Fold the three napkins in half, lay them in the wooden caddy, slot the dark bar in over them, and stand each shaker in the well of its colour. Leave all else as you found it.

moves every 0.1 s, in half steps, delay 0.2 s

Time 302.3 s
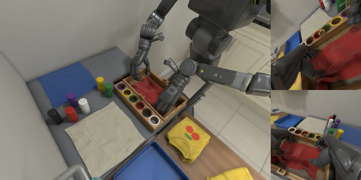C551 R524635380533586462424501435049t514515624i521579625m504579625r487580622l472581610e545610490 L549649348506600506571492570059t515490624i521416625m504415625r487416622l472413609e626575319

hold
hold
hold
hold
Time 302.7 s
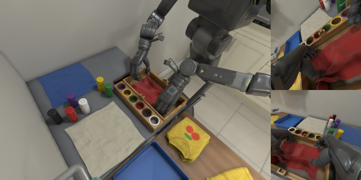C551 R524635380533586462424501435049t514515624i521579625m504579625r487580622l472581610e545610490 L549649348506600506571492570059t515490624i521416625m504415625r487416622l472413609e626575319

hold
hold
Lm500501500
Li500498500
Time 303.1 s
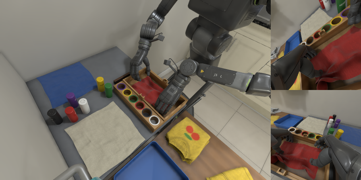C551 R524635380533586462424501435049t514515624i521579625m504579625r487580622l472581610e545610490 L549649348506600506571492570059t515490624i521416625m504415625r487416622l472413609e626575319

hold
hold
Lm501500501
hold
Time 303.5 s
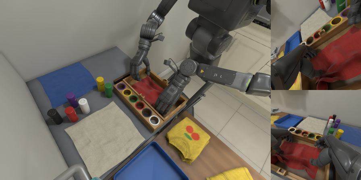C551 R524635380533586462424501435049t514515624i521579625m504579625r487580622l472581610e545610490 L549649348506600506571492570059t515490624i521416625m504416625r487416622l472413609e626575319

hold
hold
L501502503
Lm500499500
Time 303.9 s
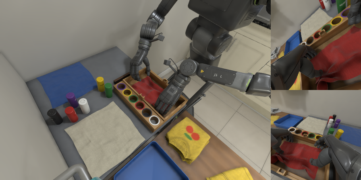C551 R524635380533586462424501435049t514515624i521579625m504579625r487580622l472581610e545610490 L549649348506600505571492570059t515490624i521415625m504416625r487416622l472413609e626575319

hold
Li499500500
hold
Li500501500
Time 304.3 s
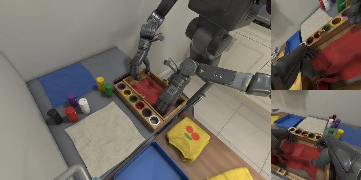C551 R524635380533586462424501435049t514515624i521579625m504579625r487580622l472581610e545610490 L549649348506600505571492570059t515490624i521415625m504416625r487416622l472413609e626575319

Lm500499500
hold
Lm500498500
Li500501500
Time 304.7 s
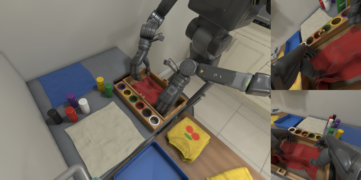C551 R524635380533586462424501435049t514515624i521579625m504579625r487580622l472581610e545610490 L549649348506600505571492570059t515490624i521415625m504416625r487416622l472413609e626575319

Li501502500
hold
Lm499499501
hold
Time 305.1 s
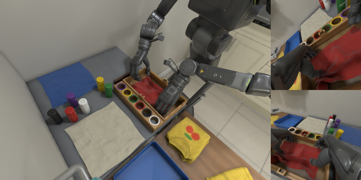C551 R524635380533586462424501435049t514515624i521579625m504579625r487580622l472581610e545610490 L549649348506600506571492570060t515490624i521415625m504415625r487416622l472413609e626575319

hold
hold
Li499499500
hold
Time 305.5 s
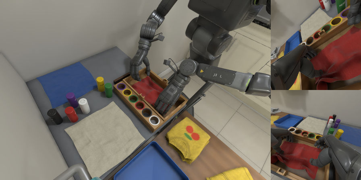C551 R524635380533586462424501435049t514515624i521579625m504579625r487580622l472581610e545610490 L549649348506600505571492570059t515490624i522417625m504415625r487416622l472413609e626575319

hold
Lm500499500
hold
hold
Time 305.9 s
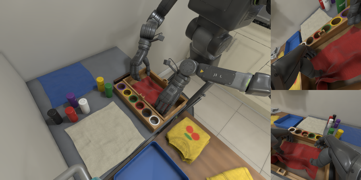C551 R524635380533586462424501435049t514515624i521579625m504579625r487580622l472581610e545610490 L549649348506600505571492570059t515490624i521416625m504415625r487416622l472413609e626575319

hold
hold
Li501500500m501500500
Lm501500501
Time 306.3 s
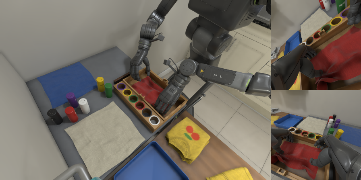C551 R524635380533586462424501435049t514515624i521579625m504579625r487580622l472581610e545610490 L549649348506600506571492570060t515490624i521416625m504415625r487416622l472413609e626575319

hold
hold
hold
hold
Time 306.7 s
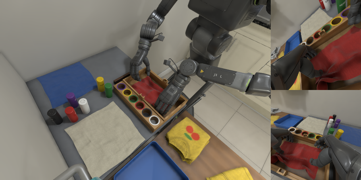C551 R524635380533586462424501435049t514515624i521579625m504579625r487580622l472581610e545610490 L549649348506600505571492570059t515490624i522416625m504416625r487416622l472413609e626575319

hold
Li499500500
hold
Lm499500500
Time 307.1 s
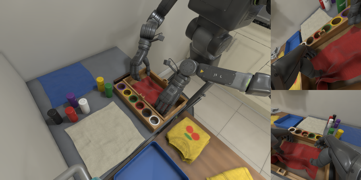C551 R524635380533586462424501435049t514515624i521579625m504579625r487580622l472581610e545610490 L549649348506600505571492570059t515490624i522416625m504416625r487416622l472413609e626575319

hold
hold
hold
hold
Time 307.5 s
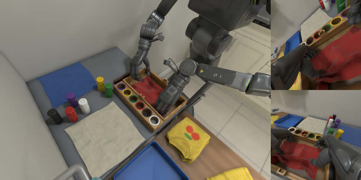C551 R524635380533586462424501435049t514515624i521579625m504579625r487580622l472581610e545610490 L549649348506600505571492570059t515490624i521416625m504416625r487416622l472413609e626575319

L502504501506500494500i501500500
L502508501508500491500t500498500i501502500m500502500r500501500l500502500
L505508503508500491500t500495500i500502500m500501500r500506500l500506500
L507510507t500489499i500505500m500502500
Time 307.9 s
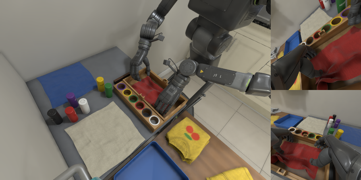C551 R524635380533586462424501435049t514515624i521579625m504579625r487580622l472581610e545610490 L549649348507599507571490570059t515490624i521416625m504416625r487416622l472414609e626575319

L509510508t501481498i500510500m500505500r500505500l500504500
L509510508504500493500t501482497i500513499m500507499r500501500l500500499
L511510509t501482496i500517499m500508499r500504500l500504500
L511510509504500493500t499510502i500501501m500501501r500501500l500501500
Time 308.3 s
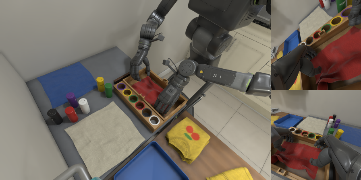C551 R524635380533586462424501435049t514515624i521579625m504579625r487580622l472581610e545610490 L549649348509599509571488569041t516475623i520419625m504420625r488422622l472420609e625574319

L509508508i501497501m500500501
L509508508506500494500t499513502i501496501m500501501r500501500l500501500
L510508506t500504500i501497501
L509508508504500493500t500498500i501501501r500503500l500502500
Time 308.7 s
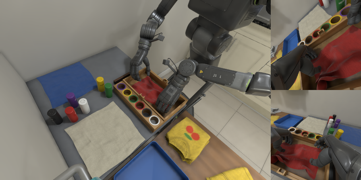C551 R524635380533586462424501435049t514515624i521579625m504579625r487580622l472581610e545610490 L550649349510599510571485569039t515479624i521427625m504423625r488423622l472421609e625574319

L509510508i500500501m500499500r500505500l500505500
L509510508504502493500t501490499i500505500m500502500r500505500
L511510509t501480496i500511498m500505499l500504500
L512510510t502479494i500513497m500507498r500502500l500502500
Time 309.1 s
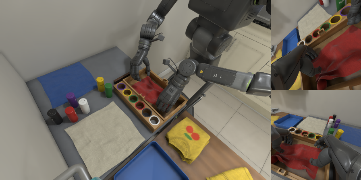C551 R524635380533586462424501435049t514515624i521579625m504579625r487580622l472581610e545610490 L550649349512599512570483569038t515478624i521425625m504425625r488428622l472426609e625574319

L511508509t502477492i499515497m500509498r500504500l500504500
L506504509t501486495r500505500l500505500
Lt500497500i500504500r500505500l500505500
L504500505t499506504i500500501m500501502r500505500l500505500
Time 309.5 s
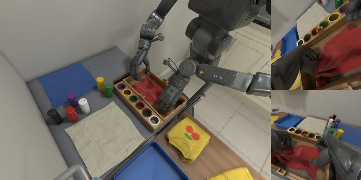C551 R524635380533586462424501435049t514515624i521579625m504579625r487580622l472581610e545610490 L552650351514598513570481568001t517453618i520440623m504434623r488432622l472430609e626574319

Lt498513505i501497502m500499502
Lr500504500l500504500
Lt499514503i501493502m500497502r500496500l501496500
Lt500511502i500490502m500495502r500493500l501493500
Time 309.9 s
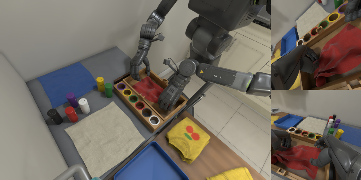C551 R524635380533586462424501435049t514515624i521579625m504579625r487580622l472581610e545610490 L552650351514598513570481568008t516461622i521440624m504436624r488438622l472436609e626574319

Li500489502m500494502
Li500489502m500494502l500497500
Li500488501m500494501
Lt500501500m500494501
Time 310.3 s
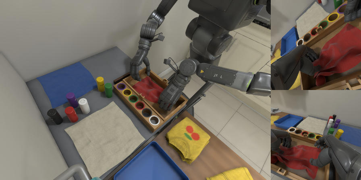C551 R524634380533586462424500435049t514515624i521579625m504579625r487580622l472581610e545610490 L552650351514598513570481568023t515474624i521437624m504434625r488432622l473430609e626574319

Li501489502
Li501490502m500495502
Li501489502
hold
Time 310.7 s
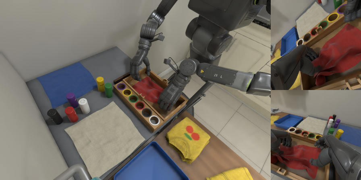C551 R524634380533586462424500435049t514515624i521579625m504579625r487580622l472581610e545610490 L552649352514598513570481568027t515474624i521433624m504432625r488431622l473430609e626574319

L499506497501498498500i500489502
hold
hold
Li500490503m500496502
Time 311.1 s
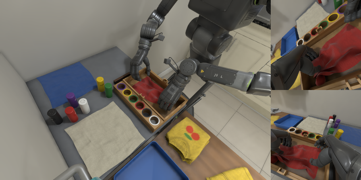C551 R524634380533586462424500435049t514515624i521579625m504579625r487580622l472581610e545610490 L552649352514598514570481569028t515475624i521432625m504431625r488431622l473430609e626574319

hold
hold
Li501489501m500497501
Lm500498501
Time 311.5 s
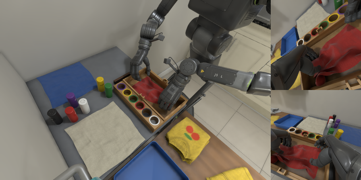C551 R524634380533586462424500435049t514515624i521579625m504579625r487580622l472581610e545610490 L552649352513598514570481569028t515475624i521433626m504430626r488431622l473430609e626574319

Li501488501
Lm500498501
hold
hold
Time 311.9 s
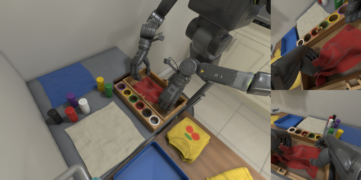C551 R524634380533586462424500435049t514515624i521579625m504579625r487580622l472581610e545610490 L552649351513598514570481569028t515475624i521432626m504431626r488431622l473430609e626574319

hold
Lm499498500
Lm499499500
hold
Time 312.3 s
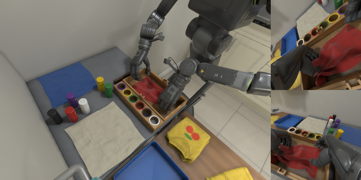C551 R524634380533586462424500435049t514515624i521579625m504579625r487580622l472581610e545610490 L552649351513598514570481569028t515475624i521432626m504431626r488431622l473430609e626574319

hold
hold
hold
Lm501500500
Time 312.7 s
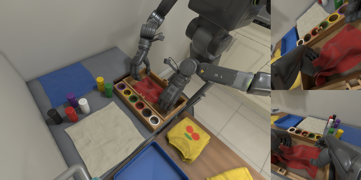C551 R524634380533586462424500435049t514515624i521579625m504579625r487580622l472581610e545610490 L552649351513598514570481569028t515475624i521432625m503430625r488431622l473430609e626574319

hold
Lm501501500
Li500488501m500501500
hold
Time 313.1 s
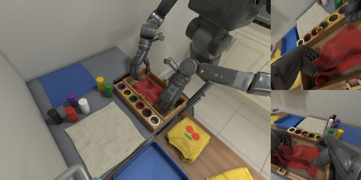C551 R524634380533586462424500435049t514515624i521579625m504579625r487580622l472581610e545610490 L552649351513598514570481569028t515475624i521432625m504430625r488431622l473430609e626574319

hold
hold
hold
hold
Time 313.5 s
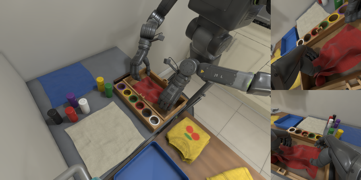C551 R524634380533586462424500435049t514515624i521579625m504579625r487580622l472581610e545610490 L552649351513598514570481569028t515475624i521432625m504431625r488431622l473430609e626574319

hold
hold
hold
Lm499501500
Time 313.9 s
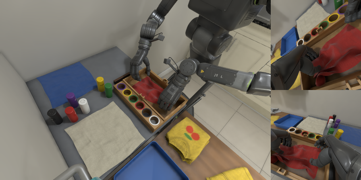C551 R524634380533586462424500435049t514515624i521579625m504579625r487580622l472581610e545610490 L552649351513598514570481569028t515475624i521432625m504431625r488431622l473430609e626574319

Li501488502
hold
hold
Lm501499500
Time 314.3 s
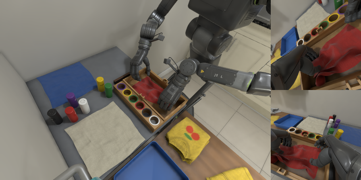C551 R524634380533586462424500435049t514515624i521579625m504579625r487580622l472581610e545610490 L552649351513598514570481569027t515475624i521432625m503432625r488431622l473430609e626574319

hold
hold
hold
Li500488502
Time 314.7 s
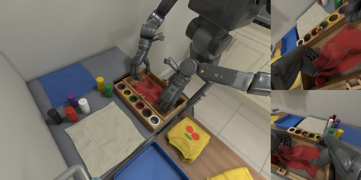C551 R524634380533586462424500435049t514515624i521579625m504579625r487580622l472581610e545610490 L552649351513598514570481569028t515475624i521432625m504431625r488431622l473430609e626574319

hold
hold
hold
hold
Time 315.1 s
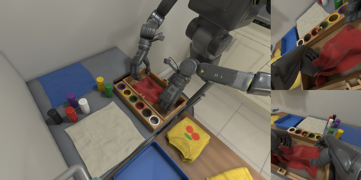C551 R524634380533586462424500435049t514515624i521579625m504579625r487580622l472581610e545610490 L552649351513598514570481569028t515475624i521432625m504431625r488431622l473430609e626574319

hold
hold
hold
hold
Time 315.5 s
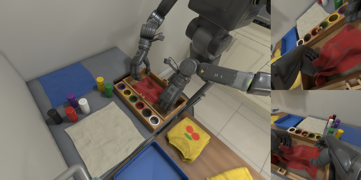C551 R524634380533586462424500435049t514515624i521579625m504579625r487580622l472581610e545610490 L552649351513598514570481569028t515475624i521432625m504431625r488431622l473430609e626574319

hold
hold
hold
hold
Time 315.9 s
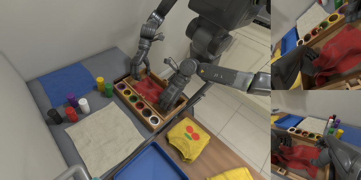C551 R524634380533586462424500435049t514515624i521579625m504579625r487580622l472581610e545610490 L552649351513598514570481569028t515475624i521432625m504431625r488431622l473430609e626574319

hold
hold
L503506499t500499500i500497501r500504500l500504500
L503506502t501493498i500503499m500502499r500506500l500506500
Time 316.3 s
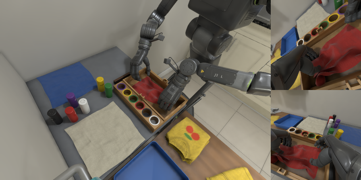C551 R524634380533586462424500435049t514515624i521579625m504579625r487580622l472581610e545610490 L552649351513598514570481569028t515475624i521432625m504431625r488431622l473430609e626574319

L505504503t501482495i500509497m500505498
L507502504t502481494i500511497m500506498
L506498506t502479492i499512496m500506498
L504494505i499509498m500505499r500502500l500501500
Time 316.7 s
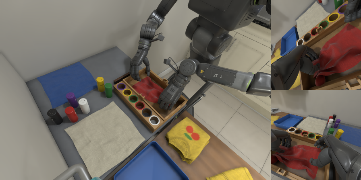C551 R524635380533586462424501435049t514515624i521579625m504579625r487580622l472581610e545610490 L552650352514598514570480569011t516463621i521438624m504435624r488437622l473435609e626574319

L504494505t502485494i500510497m500505499r500503500l500502500
L504494505i500511496m500504499l500503500
L503494507t502484493i500513496m500504500r500503500l500504500
Lt502484492i499515495m500504500r500504500l500504500
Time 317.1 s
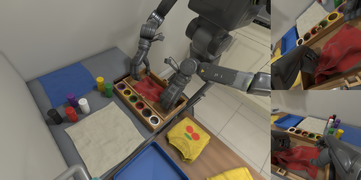C551 R524635380533586462424501435049t514515624i521579625m504579625r487580622l472581610e545610490 L553649352514598514570480569000t517454619i521441624m504441622r488439622l472437609e626574319

Lt502484492i499516495l500503500
Lt502483491i499517494m500504499r500503500l500503500
Lt502482491i499517494m500504499r500502500
Lt502481491m500505499r500502500l500502500
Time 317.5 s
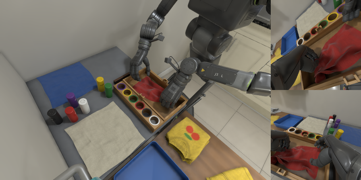C551 R524635380533586462424501435049t514515624i521579625m504579625r487580622l472581610e545610490 L554649353514598514570480569000t517453620i521441625m504444623r488443622l472441609e626574319

Li498518493r500502500l500502500
Lt502480490i498519493m500505498r500502500l500502500
Lt502480489m501506497r500502500l500502500
Lt502479489i498520492m501506498r500502500l500502500
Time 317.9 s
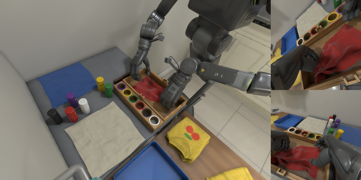C551 R524635380533586462424501435049t514515624i521579625m504579625r487580622l472581610e545610490 L554649353514598514570480569000t517453620i522441625m504445624r488446622l472444609e626574319

L502498501
L505498503
Lt503478488m500506497r500501500l500501500
Li500520492
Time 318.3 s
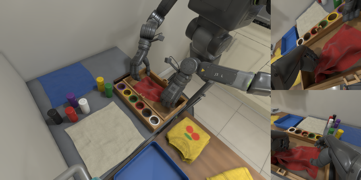C551 R524635380533586462424501435049t514515624i521579625m504579625r487580622l472581610e545610490 L554649353514598514570480569000t516453621i519441626m504446624r488448622l472446609e626574319

hold
hold
hold
hold
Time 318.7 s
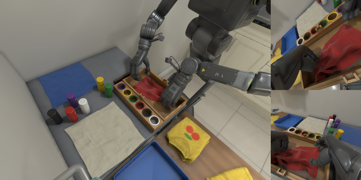C551 R524635380533586462424501435049t514515624i521579625m504579625r487580622l472581610e545610490 L554649353514598514570480569000t515453621i517441626m504447624r488449622l472447609e627574319

hold
hold
hold
hold
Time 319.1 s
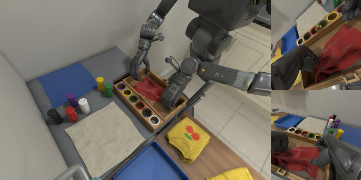C551 R524635380533586462424501435049t514515624i521579625m504579625r487580622l472581610e545610490 L554649353514598514570480569000t515453621i517441626m504447624r488449622l472447609e627574319

hold
hold
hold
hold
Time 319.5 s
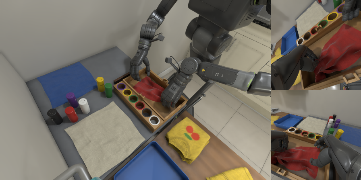C551 R524635380533586462424501435049t514515624i521579625m504579625r487580622l472581610e545610490 L554649353514598514570480569000t515453621i517441626m504447624r488449622l472447609e627574319

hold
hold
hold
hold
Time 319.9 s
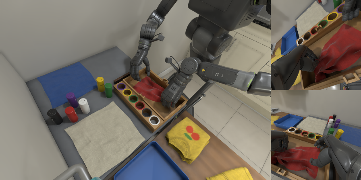C551 R524635380533586462424501435049t514515624i521579625m504579625r487580622l472581610e545610490 L554649353514598514570480569000t515453621i517441626m504447624r488449622l472447609e627574319

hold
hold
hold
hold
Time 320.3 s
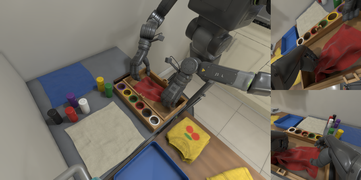C551 R524635380533586462424501435049t514515624i521579625m504579625r487580622l472581610e545610490 L554649353514598514570480569000t515453621i517441626m504447624r488449622l472447609e627574319

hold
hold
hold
L501496503
